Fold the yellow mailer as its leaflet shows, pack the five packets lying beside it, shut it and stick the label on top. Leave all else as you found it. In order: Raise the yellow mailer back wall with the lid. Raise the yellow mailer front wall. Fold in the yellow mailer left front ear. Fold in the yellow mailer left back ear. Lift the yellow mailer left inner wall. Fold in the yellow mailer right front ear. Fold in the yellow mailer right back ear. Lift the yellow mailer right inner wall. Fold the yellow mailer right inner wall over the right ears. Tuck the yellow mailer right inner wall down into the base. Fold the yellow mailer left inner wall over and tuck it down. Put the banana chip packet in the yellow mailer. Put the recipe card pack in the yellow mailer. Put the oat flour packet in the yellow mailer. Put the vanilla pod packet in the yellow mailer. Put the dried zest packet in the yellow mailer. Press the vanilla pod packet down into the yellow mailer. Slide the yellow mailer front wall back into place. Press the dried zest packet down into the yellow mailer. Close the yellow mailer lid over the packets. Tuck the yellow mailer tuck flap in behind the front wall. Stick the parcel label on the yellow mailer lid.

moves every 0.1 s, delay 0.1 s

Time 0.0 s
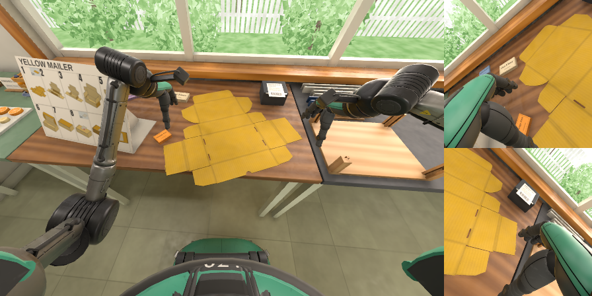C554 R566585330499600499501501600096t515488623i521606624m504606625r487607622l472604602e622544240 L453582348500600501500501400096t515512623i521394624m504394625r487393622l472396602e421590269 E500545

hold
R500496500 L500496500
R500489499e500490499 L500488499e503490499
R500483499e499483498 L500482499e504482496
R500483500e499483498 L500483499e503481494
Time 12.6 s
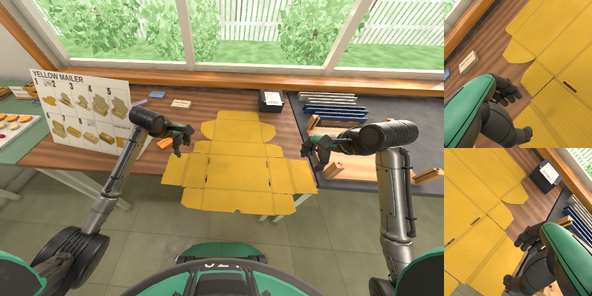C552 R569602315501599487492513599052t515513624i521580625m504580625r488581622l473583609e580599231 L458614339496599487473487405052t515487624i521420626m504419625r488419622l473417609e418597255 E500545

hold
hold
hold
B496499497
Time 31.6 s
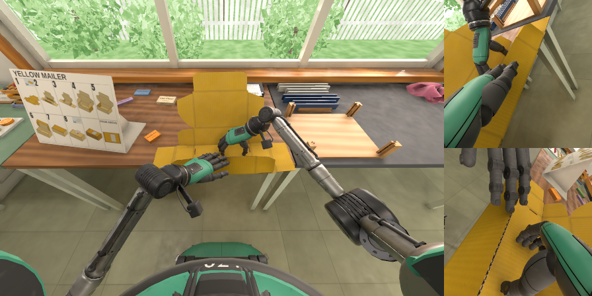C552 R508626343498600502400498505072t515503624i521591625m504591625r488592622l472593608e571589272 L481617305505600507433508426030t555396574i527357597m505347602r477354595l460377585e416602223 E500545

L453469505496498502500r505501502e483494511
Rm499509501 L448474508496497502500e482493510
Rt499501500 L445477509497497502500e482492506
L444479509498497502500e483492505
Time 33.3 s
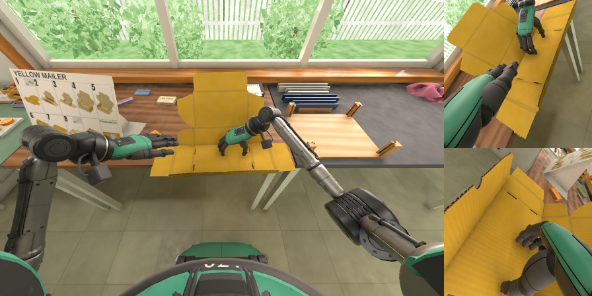C552 R508626342499600501400499505072t515503625i521590625m504590625r488592622l472593608e571589272 L443596309500600501438500422030t555396574i527357597m504347602r482356598l460377585e404597229 E500545

Lt504502501i499502502m500501501
Rt499500500 Lt520521513i498510511m500508507r501502502
Rm498511501 Lt521551532i496520519m500521517r503512511l502504504
Lt496578545i496528521m500531518r504525519l505507508
Rt499500499 Lt452591538i496527516m500535515r504529519l509512512
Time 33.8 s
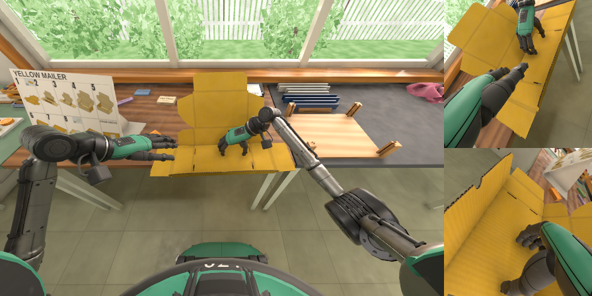C552 R508626342499600501400499505072t515503625i521590625m504590625r488592622l472593608e571589272 L443596309500600501438500422040t574415587i525366607m504356610r483359601l460378586e404597228 E500545

Lt446567520i498518509m500524508r503519511l509514512
Lt457539503m500515504r502514506l506509507
Rm499511502 Lt481517497m500506501l503505504
Lt491507498l502503502
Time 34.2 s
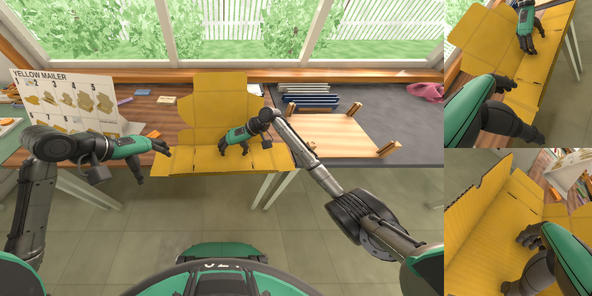C552 R508626342498600502400498505072t515503624i521591625m504591625r488592622l472593608e571589271 L443596309500600500438500422096t524505625i521393624m504391625r487388620l470393600e404597228 E500545

Rt499503500i500499500m499509502 Lt496500500i500502501m500501500r500503500
Rt500503501m500502501r500495500l500495501 L498507505500496491500t498493501i500511502m500506500r500507500l501506504
Rt501522499i500490500m500495500 L496516509500489478500t499489501i500516501m500512500r500512500l501509505
Rt502539494i499481499m500490499 L494522511500485469500t500487500i500513500m500512500r500512500
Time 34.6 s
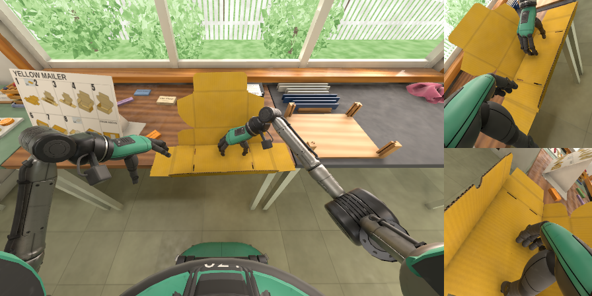C552 R508626342498600502400498505072t515503624i521590625m504591625r488591622l472592608e571589271 L443597310505600501439504421096t515510624i521397625m504395625r488395622l472396602e405597227 E500545

Rt504552488i499474498m500486499r500498500 L494525511500484467500i500510499m500512500r500511500l500507503
Rt504544488i499475497m500485498 L494526511500484467500i500505500m500510500r500510500l500508503e527503471
Rt499476504i501500501m500501501r500497500l500497500 L495526510500484467500m500505500r500505500l500507502e511496472
Rt497459509i501506500m500508501r499500500l500500501 L495526509501484467500t500499498m500504500r500504500e505494476
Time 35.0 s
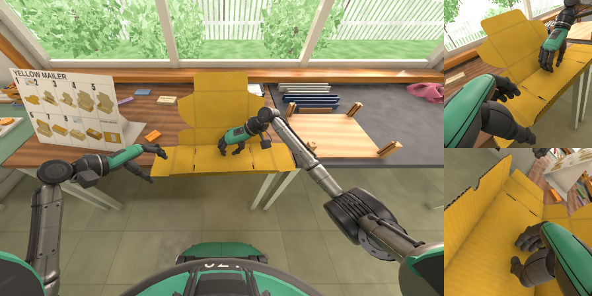C552 R507626342497600501400497505015t518549615i520580625m504577624r488586622l472588609e571589271 L442606314551586507467526409068t515495626i521413625m504411625r488410622l472407608e420601213 E500545

Ri501507501m500509502r500501500 L497526509501484467500t500497500e505495482
Rt498478502i501506501m500505501r500501500 L511520508500488476500t500495500i500503500e503496486
Rt498478502m500504501 L532510506499495489500t500486500i500507500m500504500e503497491
Rt498480500i500505500l500502499 L534501512498499498500t500496500i500502500m500501500e491498502
